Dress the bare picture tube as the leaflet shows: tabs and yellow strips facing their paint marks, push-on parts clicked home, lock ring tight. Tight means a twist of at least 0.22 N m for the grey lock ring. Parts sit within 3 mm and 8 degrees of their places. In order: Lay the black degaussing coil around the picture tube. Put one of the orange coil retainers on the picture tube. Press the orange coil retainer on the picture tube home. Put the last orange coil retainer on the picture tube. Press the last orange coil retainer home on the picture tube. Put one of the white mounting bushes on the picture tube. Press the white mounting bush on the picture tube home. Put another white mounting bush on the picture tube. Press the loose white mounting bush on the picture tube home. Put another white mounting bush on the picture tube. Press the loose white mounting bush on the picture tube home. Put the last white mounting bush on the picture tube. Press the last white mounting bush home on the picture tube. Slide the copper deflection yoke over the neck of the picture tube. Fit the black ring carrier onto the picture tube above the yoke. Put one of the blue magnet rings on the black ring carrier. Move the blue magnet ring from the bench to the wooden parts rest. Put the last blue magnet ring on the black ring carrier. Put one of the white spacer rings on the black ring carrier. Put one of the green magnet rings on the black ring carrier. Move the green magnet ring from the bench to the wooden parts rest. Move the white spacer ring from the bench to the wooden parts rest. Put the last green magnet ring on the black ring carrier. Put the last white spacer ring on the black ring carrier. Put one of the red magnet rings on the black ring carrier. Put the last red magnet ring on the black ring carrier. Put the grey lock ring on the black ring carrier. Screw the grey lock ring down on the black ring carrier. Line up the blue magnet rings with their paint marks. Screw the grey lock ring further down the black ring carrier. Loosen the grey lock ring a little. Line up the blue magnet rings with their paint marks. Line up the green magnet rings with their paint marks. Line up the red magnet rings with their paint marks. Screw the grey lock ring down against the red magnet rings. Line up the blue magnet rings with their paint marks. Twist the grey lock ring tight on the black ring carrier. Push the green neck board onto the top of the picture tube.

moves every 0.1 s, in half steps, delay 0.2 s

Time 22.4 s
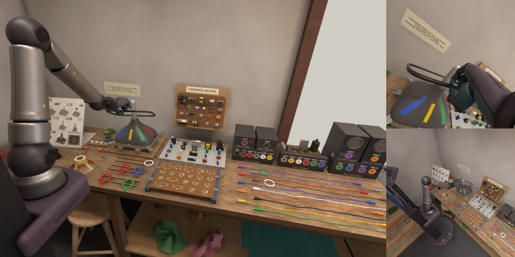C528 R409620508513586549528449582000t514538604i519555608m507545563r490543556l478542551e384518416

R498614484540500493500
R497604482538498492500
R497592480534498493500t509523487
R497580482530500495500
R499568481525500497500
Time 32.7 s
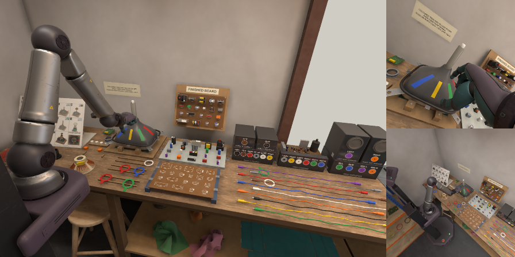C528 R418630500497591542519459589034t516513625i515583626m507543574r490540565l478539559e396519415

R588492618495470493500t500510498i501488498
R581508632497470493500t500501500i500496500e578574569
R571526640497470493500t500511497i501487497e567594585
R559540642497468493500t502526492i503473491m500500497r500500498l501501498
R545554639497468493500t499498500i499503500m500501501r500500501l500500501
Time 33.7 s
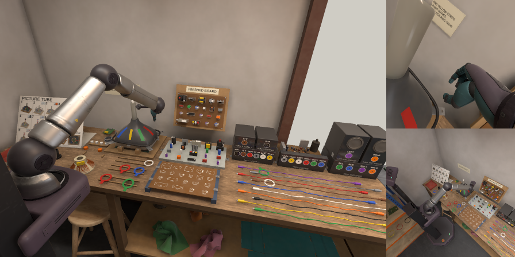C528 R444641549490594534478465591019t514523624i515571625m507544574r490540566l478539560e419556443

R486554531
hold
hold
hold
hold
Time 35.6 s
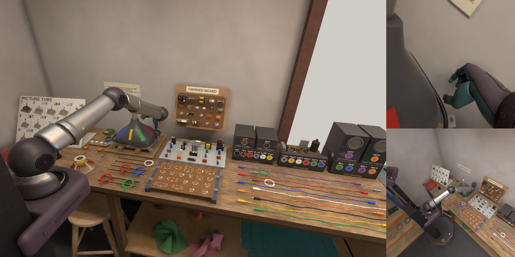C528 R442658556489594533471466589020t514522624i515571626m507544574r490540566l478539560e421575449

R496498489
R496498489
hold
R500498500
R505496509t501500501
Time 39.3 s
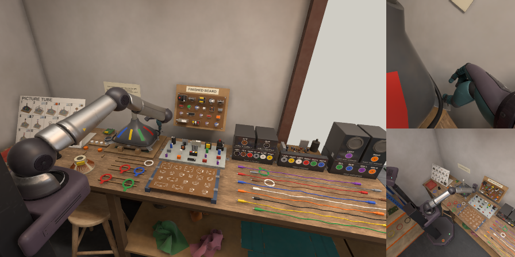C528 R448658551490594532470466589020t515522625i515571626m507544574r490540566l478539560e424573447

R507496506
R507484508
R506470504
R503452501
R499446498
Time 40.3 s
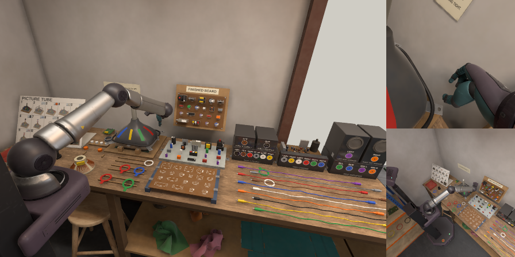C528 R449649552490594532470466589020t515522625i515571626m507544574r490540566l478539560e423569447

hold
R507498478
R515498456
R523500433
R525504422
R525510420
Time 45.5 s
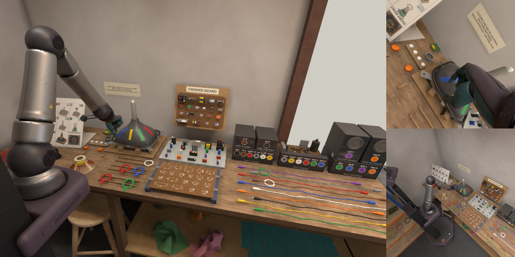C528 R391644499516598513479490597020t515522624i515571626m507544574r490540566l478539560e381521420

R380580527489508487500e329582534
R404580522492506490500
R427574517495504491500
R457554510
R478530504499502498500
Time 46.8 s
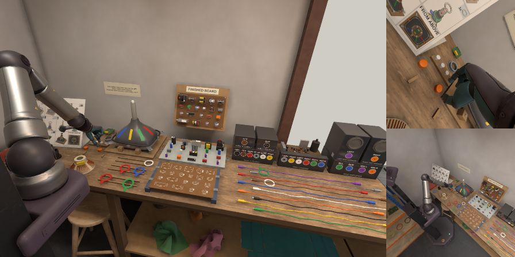C528 R366663505525597504485500599020t515522624i515571626m507544574r490540566l478539560e346539429

hold
hold
R501514497
R501530497
R499542498
R500544500
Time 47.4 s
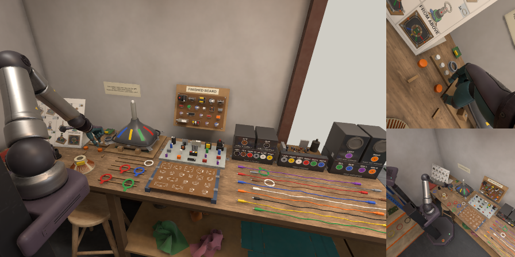C528 R366665505525597504485500599020t515522624i515571626m507544574r490540566l478539560e346541430

R499538498
R501530497
R501522497
R501516497t500504501i500494500
R502512499
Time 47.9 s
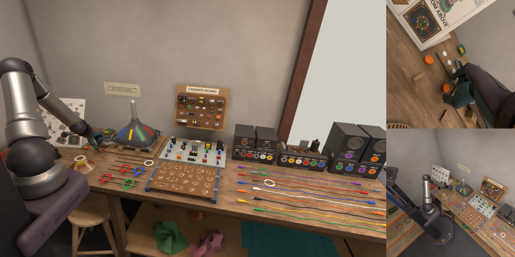C528 R366673505525597504485500599020t515522624i515571626m507544574r490540566l478539560e344546434

R502508499t500504500i500494500
Rt500506500i500494500
Rt500506500i500494500
R501500497t500501499i500497499
Rt500506498i501493498m500499499r500500499l501500499
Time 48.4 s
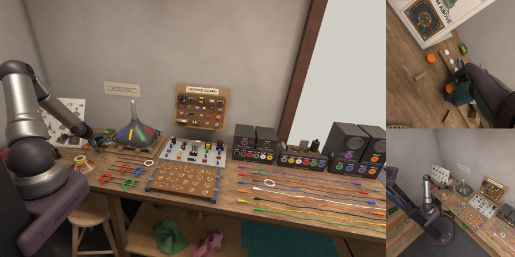C528 R366674506525597504485500599012t515527625i515564626m507544574r490540566l478539560e343548435

Rt501512496i502488495m500500497r500500497l501500497
Rt501515496i502486495
R501496497m500500497r500500497l501500497
R502484499t501515496m500500497r500500497l501501497
R504468499m500500497r500500497
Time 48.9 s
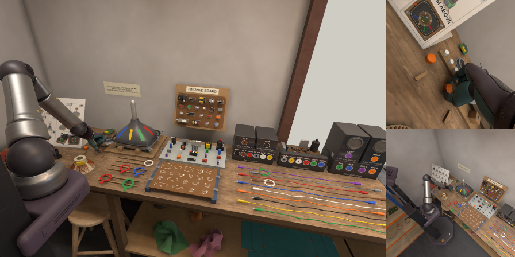C528 R366675505525597504485500599010t515528624i515562625m507544572r490540563l479539557e343548435

R510448492500504500500m500500497r500500497l500500498
R522432485500506500500m500500497r500500497l500500498
R538420477500512500500
R558414471500514500500m500500497r500501498l500501498
R582414468500518500500
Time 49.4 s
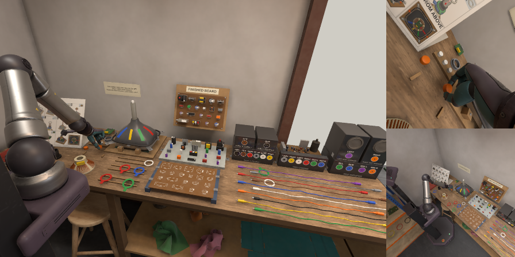C528 R368665504525597503488500599010t515528624i515562625m507544567r490540559l479540553e346540430

R603418467500520500500m500500497r500501498l500501498
R625424469500522500500
R641430471499522498500
R653440480499522498500m499501499r499502499l500501499
R660448487500522500500
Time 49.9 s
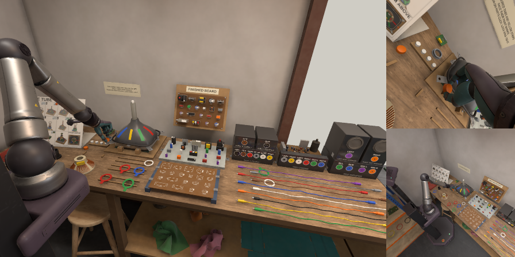C528 R388649498526597500501500600010t515528624i515562625m507544564r491541557l478541551e358527422

R665458499500524500500
R665466511500524500500
R660478526500524500500
R655492541500522500500
R644506556500522500500
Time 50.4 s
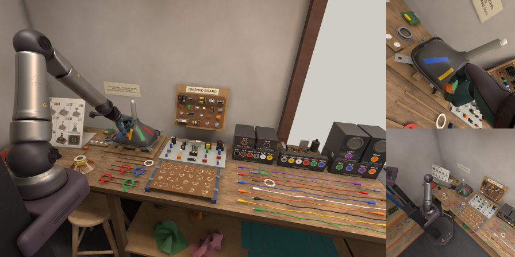C528 R420641498525597496517500599010t515528624i515562625m506545563r490542556l478542551e379522422

R630516570502522499500
R609524578502520499500
R591530581502520499500
R570534576500516500500
R551534566500512500500
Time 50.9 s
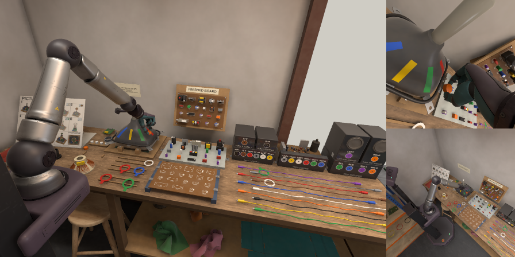C528 R445644511524597492531500595010t515528624i515562625m506545563r490542556l478542551e393532434

R531524546
R516512524502504499500
hold
hold
hold
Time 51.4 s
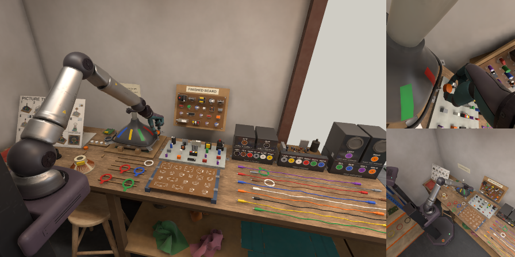C528 R452649519524597490537500593010t515528624i515562625m506545563r490542556l478542551e396541441

R499500498
hold
hold
R499500498
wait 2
R499506498500500504500
R499512498499500509500t502515496i502487497r500501500
R502522499
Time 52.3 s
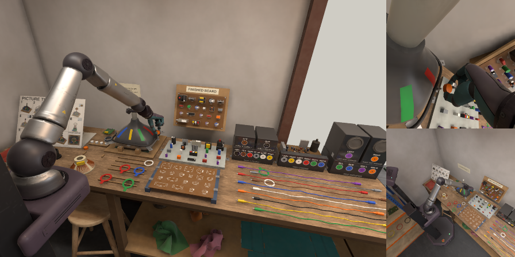C528 R452649520524597490537500593010t515528624i515562625m506545563r490542556l478542551e396541441

R502526499
R500528500
R499524498
R501518497
R501514497
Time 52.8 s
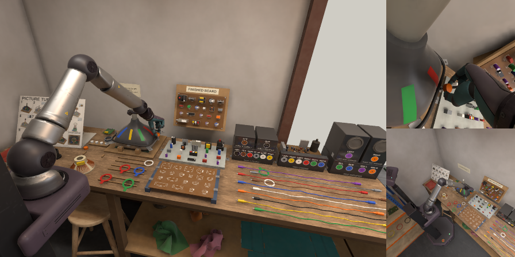C528 R452654520520597490537502593010t516529624i515563626m506545563r490543556l478542550e400543442

R501510497
hold
hold
hold
Rt501507499i501492498
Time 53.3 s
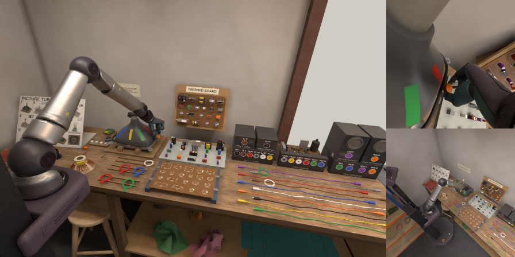C528 R452656520520597490537502593010t516529624i515563626m506545563r490543556l478542550e400545443

Rt500499500i500499500
Rt500498500i500502500
R501498497t500496500i500504500
R501488497t500495500i500507500m500500502r500499502l500499501
R501478497501500502500m500501504r500500504l501498505
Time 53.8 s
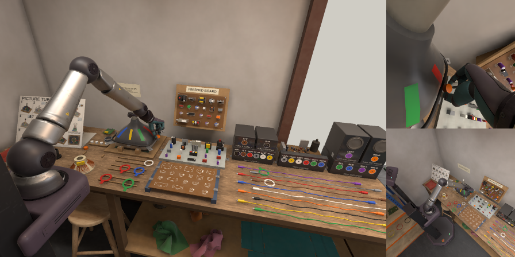C528 R452657520520597490537502593013t515527624i515565626m506545563r490543556l478542550e400545443

R500470496505500513500t500499500i500503500m500499505r500499504l500499504
R502468489511500524500i500500499m500500506r500497504l501498504
R501476476514500531500m500499504r500498504l500499504
R500484466517500532500r500499504l501499504
R496496463512500525500m500500502r500500504l500500503
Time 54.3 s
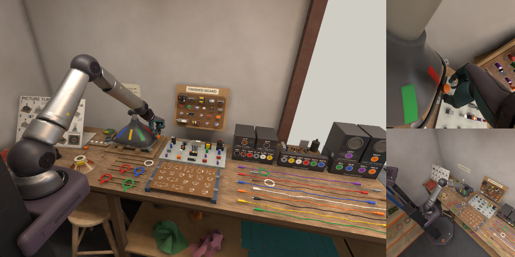C528 R452653519513599493537502593019t515523624i515570625m506545569r490541561l478539555e409540437

R494502468m500500502r500500502
R494508479m500500502r500500502l500500501
R496510489m500500502r500500501
R498514494m500500502
R500516496
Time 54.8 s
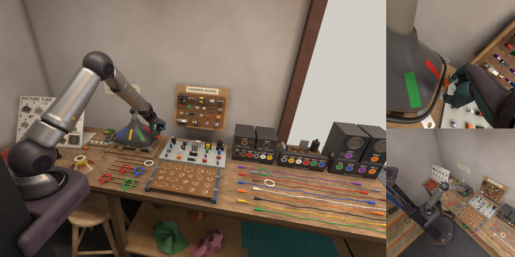C528 R450653514500600500537500593018t515524624i515570625m506544572r490540566l478539559e420538429

R500522496
R500526496m500500501
Ri499501501
hold
Ri499503502
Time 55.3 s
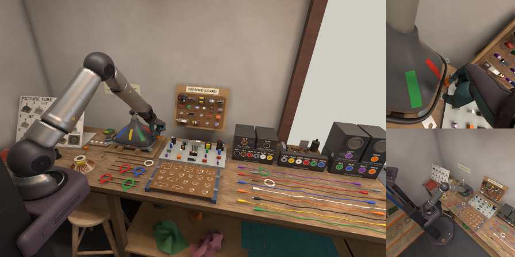C528 R451653514501600502537498593017t515524624i515568624m506544574r490540566l478539559e421539430

R498524490i499504502
Ri499505502
Ri500506502
R498526490
R498528490i500507502
R497532493
R497534493i499508502
R496536491i499508502
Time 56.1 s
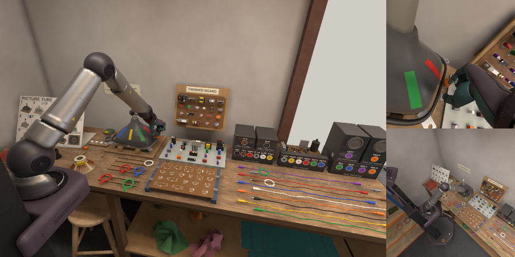C528 R451653514501600503537497593017t516524624i516567625m506544574r490540566l478539559e421539430

R496536491i499509502
Ri499510502
R498536490493500503500i499511502
hold
Ri499512502
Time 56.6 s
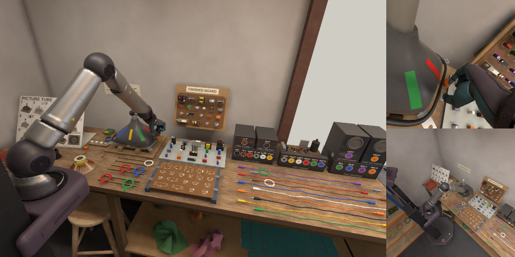C528 R451653514501600504537496593017t516524624i515567625m506544574r490540566l478539559e421539430

hold
R496532491i498513502
R497510493
R494486490i498514502
R479464478493498503500
R457442467496496501500t499499500i499512501
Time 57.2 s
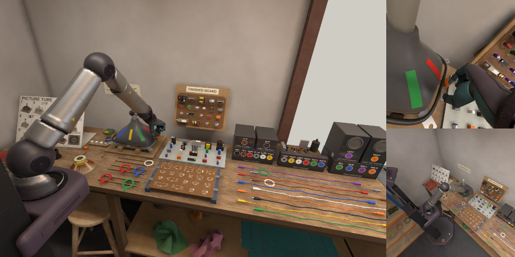C528 R450653513501600502537498593019t515524624i515571626m506544574r490540566l478539559e421538429

R426430452498494501500i501497499
R400434440498490501500i501492499
R379448435498488501500t500499500i501491498
R364460437499486498500
R350476444500486500500
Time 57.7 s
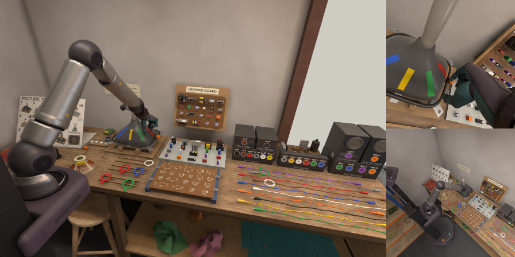C528 R436642505500600500532500595021t515523624i515574626m506544574r490540566l478539559e411526421

R340488452500486500500i500499500
R335506467498486501500
R334518481498484501500
R334532493498484501500
R335540506500484500500
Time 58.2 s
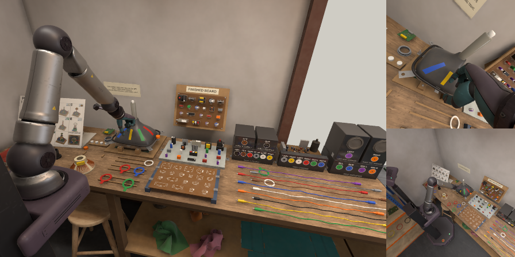C528 R404640498500600500523500597020t515522624i515572625m506544574r490540566l478539559e389519417

R339550515500484500500
R340556525502484499500
R344562528500486500500
R346564534500486500500
R355562535500486500500
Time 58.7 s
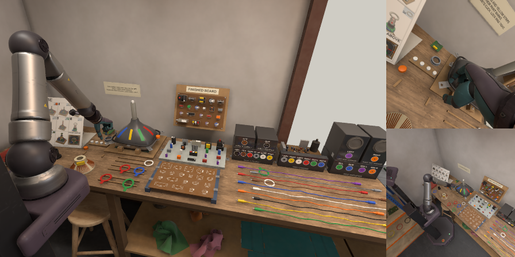C528 R372650502500600500512500599020t515522624i515572625m506544574r490540566l478539559e366526424

R366560535501486502500
R387552529
R408544523503492501500
R439528515
hold
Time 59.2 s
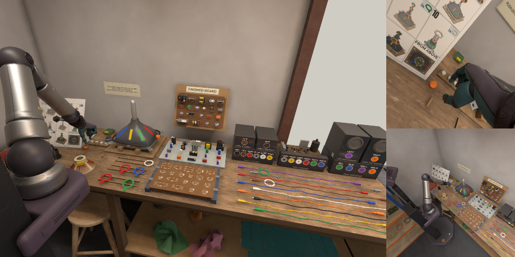C528 R347662509500600499504501600020t515522624i515572625m506544574r490540566l478539559e347538429

R490504502500498500500
hold
hold
hold
hold
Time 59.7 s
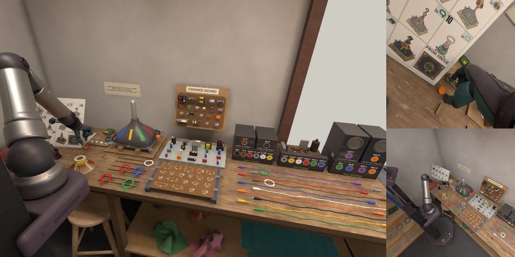C528 R343664510500600500502500600020t515522624i515572625m506544574r490540566l478539559e344541430

hold
hold
R504496499
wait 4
R501514497
R501530497
R499542498
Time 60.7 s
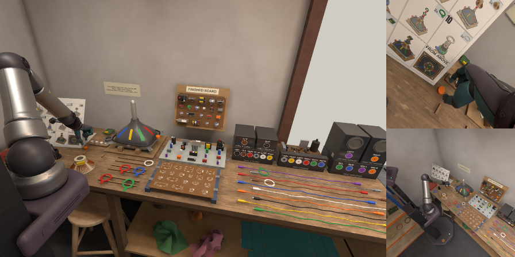C528 R343663510500600500502500600020t515522624i515572625m506544574r490540566l478539559e345541430

R500544500
R502536499
R502530499
R501522497
R501516497t500505500i500496500
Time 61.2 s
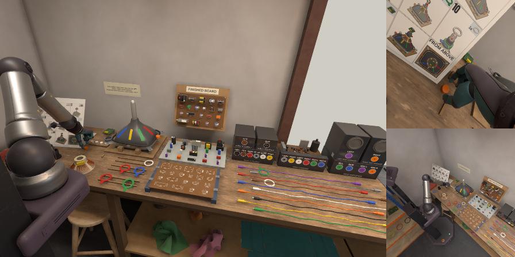C528 R343671510500600500502500600020t515522624i515572625m506544574r490540566l478539559e343546433

R501512497
Ri500496500
R501504497t500504500i500495500
Rt500504500
Rt500504500i500495500
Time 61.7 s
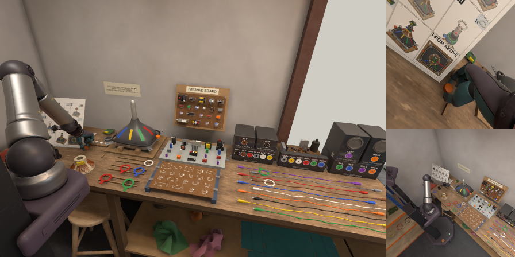C528 R343674510500600500502500600014t515527624i515568625m506544574r490540566l478539559e343548435

Rt500503499i500497499
Rt501508497i501491497m500500498r500500498l501500498
R502500499t501513496i502487496m500500497r500500497
R502496499t501514496i502487496m500500497l501501497
R502484499m500500497r500500497
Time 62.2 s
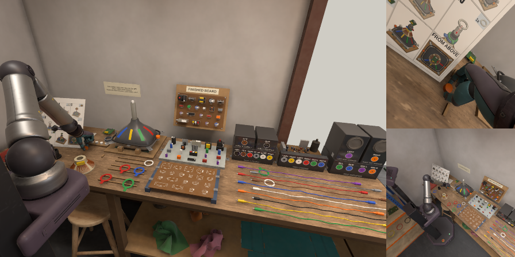C528 R343675510500600500502500600010t515529624i515565625m506544573r490540565l479539559e343549435

R504468500m500500497r500500497l501500497
R516452509m500500497l500500498
R531440520m500500497r500500497l500500498
R552430534m500500497l500500498
R567424545
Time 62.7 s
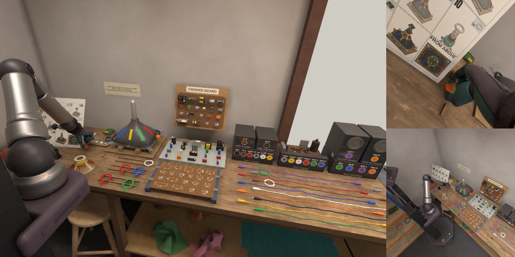C528 R344670511500600500502500600009t515530624i516564625m506544569r490540561l479540555e346544433

R583424554m500500497r500501497l500501498
R592428561
R602434564
R605442562t502513497m500501498r500501499l500501499
R606454558
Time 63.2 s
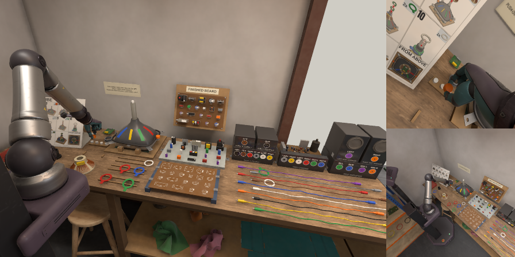C528 R358656521500600500502500600009t515530624i516564625m507544564r490541557l478541552e363537435

R602468553
R592482544r499501499
R579494534
R554500522503502501500
R530500510
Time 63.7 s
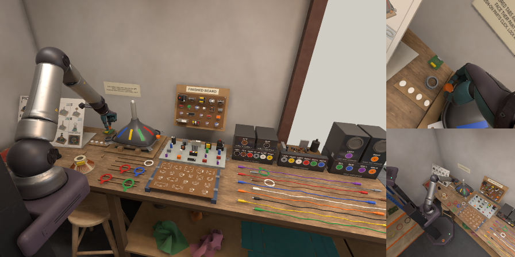C528 R378649531500600500503500600010t515530624i516564625m507545563r490542556l478541551e381537439

hold
R504498499500500500500
hold
hold
R501506497
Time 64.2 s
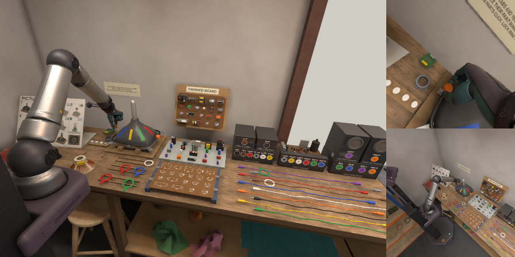C528 R383649534500600500503500600010t515530624i516564625m507545563r490542556l478542551e384538440

R503512497
R503522497
R503526497
R501528497
R501524497
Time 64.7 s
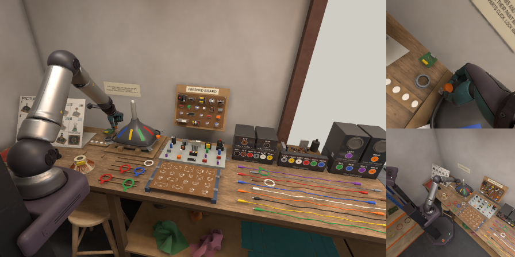C528 R383652533500600500503500600010t515530624i516564625m507545563r490542556l478542551e384540441

R501520497
R501514497
R501508497
hold
R501500497
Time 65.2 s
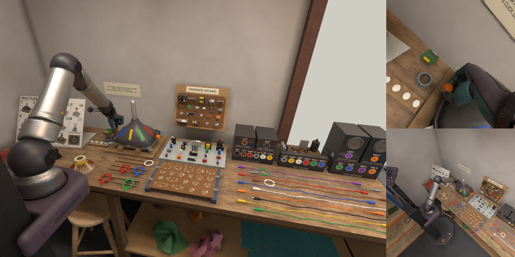C528 R383656533500600500503500600010t516530624i516564625m507545563r490542556l478542551e384542443

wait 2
R502500499t501507498i501494498
Rt501500500i500499500
Rt500498500i500502500
R501496497t500496500i500504500
R501488497i500503500
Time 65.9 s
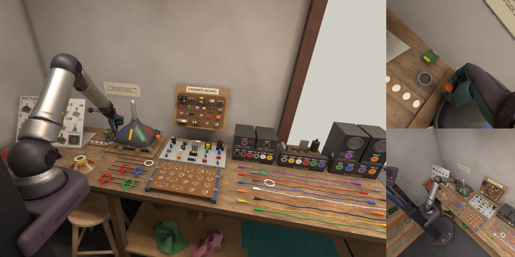C528 R383657533500600500503500600012t516528624i515566625m507545563r490542556l478542551e384542443

R501476497
R500468496t500498500m500499505r500500503l500499501
R501466491m500498507r500499504l501498505
R503478480i500501500m500498507r500498507l500499504
R505488468t499499500m500500506r500500504l500499503
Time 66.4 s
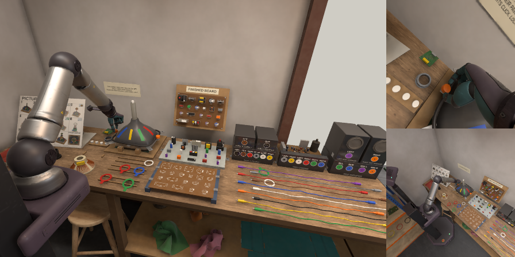C528 R383653533500600500503500600016t516525624i515569625m507544567r490542558l478540553e384540441

R505500464m500500502r500500504l500500502
R505504468m500500502r500500502
R503508480m500500502r500500502l501500502
R502512489r500500502
R500514496l501500502
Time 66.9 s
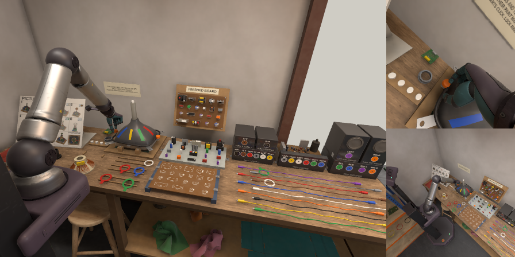C528 R384652528500600500503500600017t515524624i515570625m507543572r490541564l478540557e384537439

R501516497m500500501r500499501
R500522496r500499501
R500526496i499501501l500500501
R502532493i499502501
R502536493i499504502
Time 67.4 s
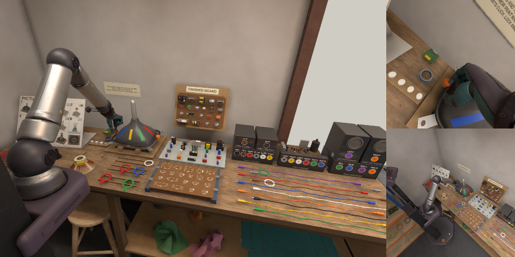C528 R383653528500600502503498600016t515524624i515567624m507543574r490540566l479540559e385538439

hold
Ri499507502
R502534489i499508502
Ri499510503
Ri499511503
hold
R502530489i499512503
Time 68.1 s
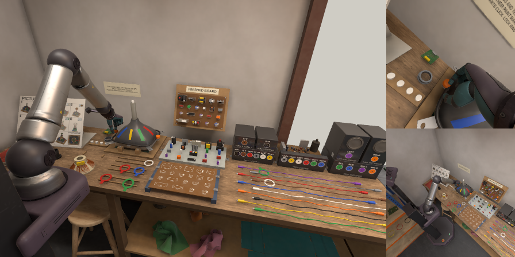C528 R383654529500600504503496600015t515524624i515565624m507543574r490540566l478540559e385538440

R503510490i499513503
R500488489i499514503
R488480485492506495500i499513502
R476480482494514490500t500501500i499503501
R460490475495524482500t500503500i500493499
R454502469497530475500i500490498e304528469
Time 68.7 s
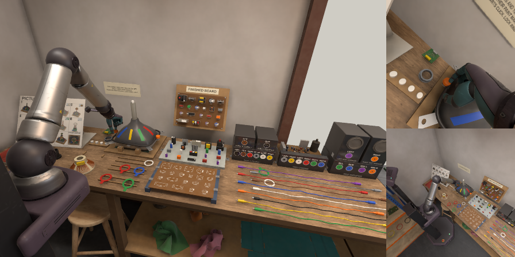C528 R383652527501600500504500600022t515524624i515578627m507543574r490540566l478540559e379536438

R452518469496536472500
R453530473497540469500i500497499
R459538477496536472500
R465540481497530475500
R478532487498520484500
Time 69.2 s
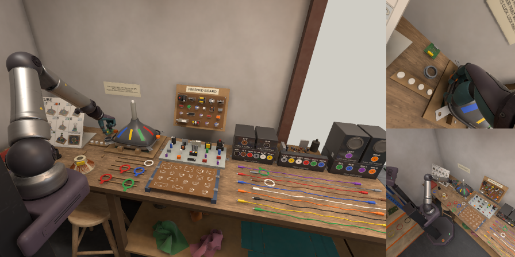C528 R374656521516599494526501597014t515527624i515568625m507543574r490540566l478540559e341547432

hold
hold
hold
hold
hold
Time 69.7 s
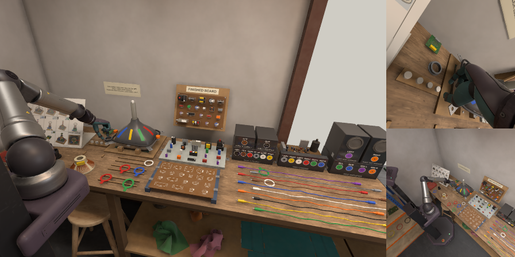C528 R371660519524597491537500593014t515527624i515568625m507543574r490540566l478540559e331556430

hold
R501516497
R501532497
R499542498
R499542498
R501538497
